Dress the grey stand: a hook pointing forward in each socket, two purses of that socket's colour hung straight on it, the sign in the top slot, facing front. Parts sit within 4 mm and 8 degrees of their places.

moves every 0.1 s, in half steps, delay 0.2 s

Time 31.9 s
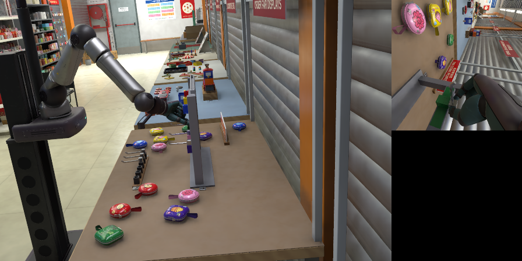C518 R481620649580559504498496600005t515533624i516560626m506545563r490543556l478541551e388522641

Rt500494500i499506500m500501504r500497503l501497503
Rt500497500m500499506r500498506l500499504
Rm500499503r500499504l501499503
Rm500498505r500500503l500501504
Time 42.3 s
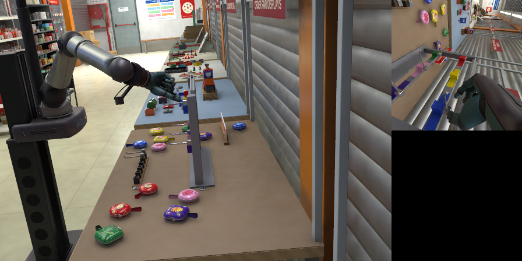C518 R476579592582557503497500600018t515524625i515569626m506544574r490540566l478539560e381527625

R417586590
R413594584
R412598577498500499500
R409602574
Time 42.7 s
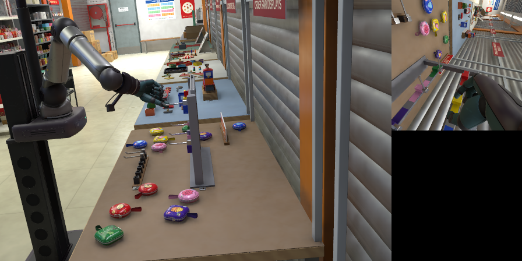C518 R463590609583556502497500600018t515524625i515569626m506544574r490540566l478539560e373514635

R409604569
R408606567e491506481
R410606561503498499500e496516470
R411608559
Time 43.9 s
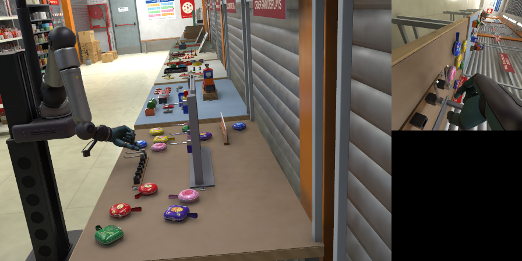C518 R426638636584554502497500600018t515524625i515569626m506544574r490540566l478539560e372522624

hold
hold
hold
R500500500
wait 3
R504516500
R511532500
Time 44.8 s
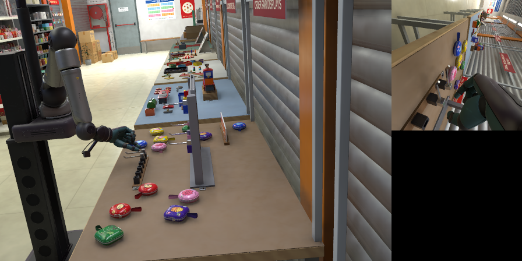C518 R426638636584555503497500600018t515524625i515569626m506544574r490540566l478539560e373522624

R516542503
R514540502t500506500i500495500
R510528502
Rt500506500i500494500
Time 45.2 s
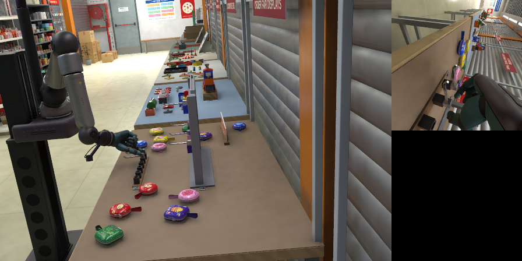C518 R428644636584555503497500600018t515524625i515569626m506544574r490540566l478539560e375526622

R499504502t500505500i500494500
Rt500504500i501494500
Rt500505500i501494500
Rt500501499i500497499
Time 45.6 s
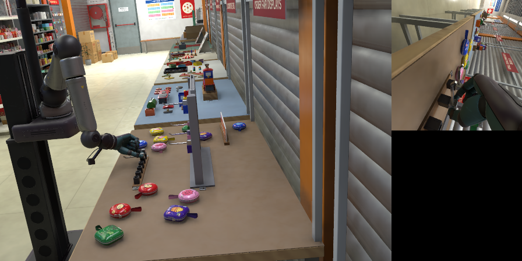C518 R429647636584554503497500600007t515531625i515562626m506544574r490540566l478539560e377530620

Rt500506498i500493498m500499499r500500499l501500499
R498496499t501511496i502489496m500500497r500500497l501500497
R498476499t501514496i502488496
R500454500m500500497r500500497l501500497
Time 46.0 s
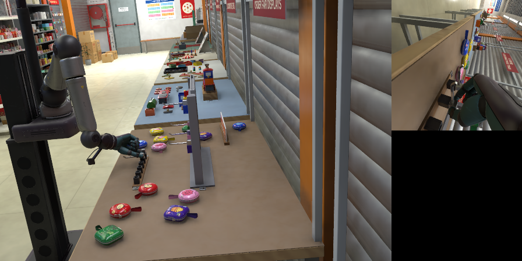C518 R429647636584555502497500600005t515532624i516559626m506544573r490540565l479539559e377530620

R510434498i502487495m500500497r500500497l501500498
R524424495m500500497r500500497l500500498
R549414487m500500497r500500497l500500498
R572406479499500502500
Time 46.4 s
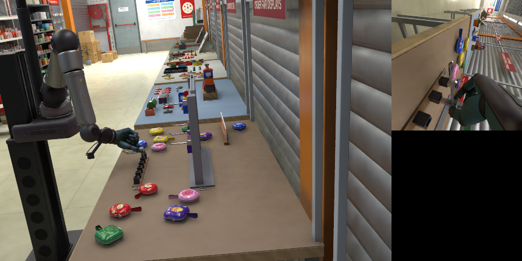C518 R430639636584555502497500600004t515533624i516559625m506544569r490540561l479539555e375524624

R588400473m500500497r500501497l500501498e486458546
R593396471
R594392469501500503500
R592390470m500500497r500501499l500501498
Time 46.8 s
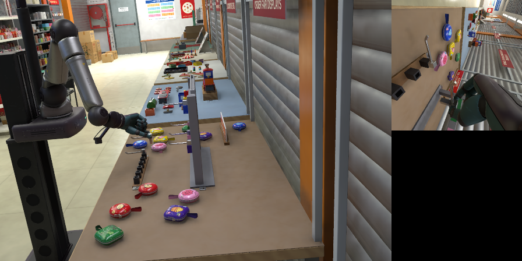C518 R443623632583556502497500600004t515533624i516559625m507544566r490540558l479540553e372515633

R587386470501502503500
R583384471499502502500
R583382471499500502500t501513496m500501499r499501499
R580384472499500502500
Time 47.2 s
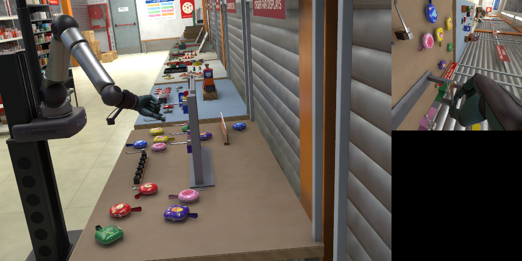C518 R459603626582557502497499600004t515533624i516559625m507544563r491541557l478541551e372511639

R575390474501500503500
R569402478
R560424483499500502500
R550448489
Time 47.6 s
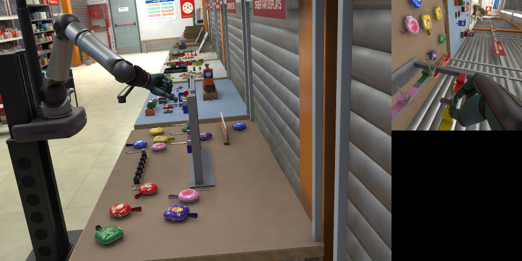C518 R474583621581559503497499600004t515533624i516559625m507545562r490542556l478541551e374511642

R532472497
R514488497
hold
hold
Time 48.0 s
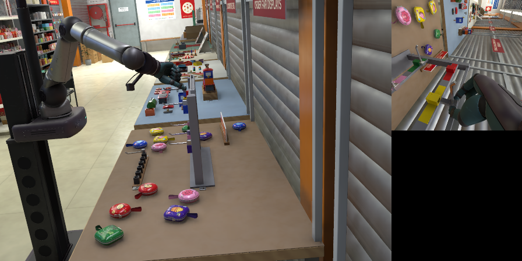C518 R482575619580560503497500600004t515533624i516559625m507545562r490542556l478541551e378514642

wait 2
R497500501501500498500
R499502502503500499500
R499504502
R500504500
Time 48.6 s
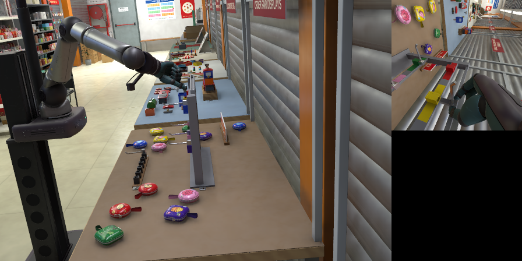C518 R482575619581559503497500600004t515533624i516559625m507545562r490542556l478541551e378514641

R497506501
R497510501
R497512501
R497514501
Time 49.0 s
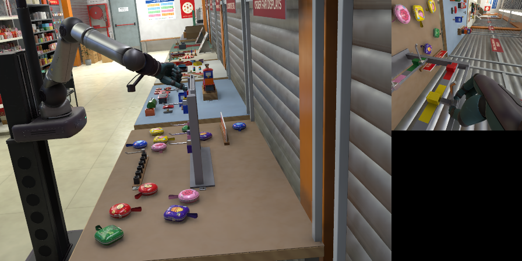C518 R483576619581559503497499600004t515533624i516559625m507545562r490542556l478541551e379515641

R497512501
R497512501
R497512501e499504493
R497512501e499504493
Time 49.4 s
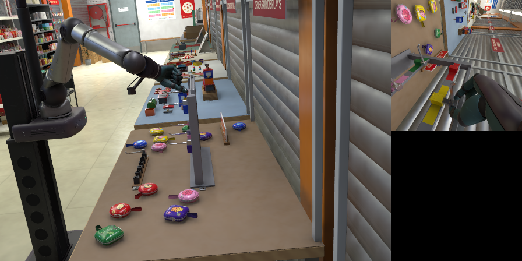C518 R482578619581559503497499600004t515533624i516559625m507545562r490542556l478541551e379515641

R497512501e499504493
R497512501t502511497i502490497r500501499
Rt501505499i501496499
R497504501t500499500i500501500r500499500
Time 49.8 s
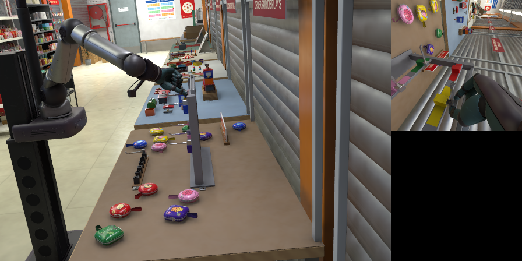C518 R482581619581559503497499600004t515533624i516559625m507545562r490542556l478541551e379516639

Rt499497500i499502500r500499500
Rt500495500i499504500
Rt500494500i499507500m500499504r500499502l500499501
Rt500496500r500499506l500498505
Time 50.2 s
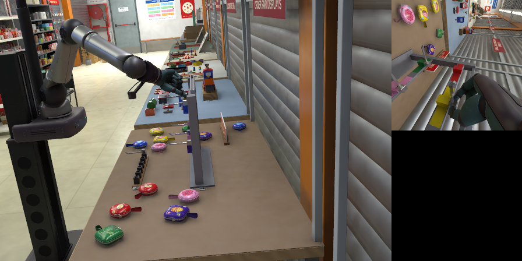C518 R482582619581559503497499600007t516531624i516561626m507545562r490541556l478541551e379516639

Rm500499508r500499505l500499504
Ri500501500m500500505
Rm499500504r500500502l501500502
Rm499500502r500500502
